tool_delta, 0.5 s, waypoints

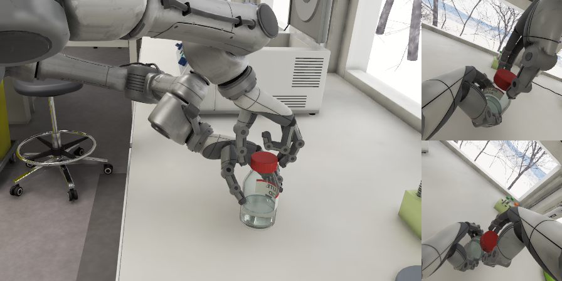R 112 344 648, -1 100 -2, 99 1 13, 57, tips 13 14 134, 25 87 135, 7 87 135, -11 43 71. L 113 420 649, 39 56 -73, -89 0 -46, 60, tips 12 -13 134, 25 -89 135, 6 -89 136, -11 -86 131. Camera 487, 2 44 90, 100 -5 0

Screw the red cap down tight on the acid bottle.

R497501500498501459501t500500500i500500500m500500500r500500499 L500500500500500500485t501467493i499518498m500511498r500504500
